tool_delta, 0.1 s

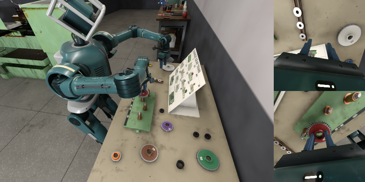R 20 579 657, 0 100 -1, -65 -1 -76, 33. L 196 576 965, 0 100 0, 63 0 77, 50. Base. Camera 687, -2 66 75, 100 3 0

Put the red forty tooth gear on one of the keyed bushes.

R497494500501499502467 L500500500
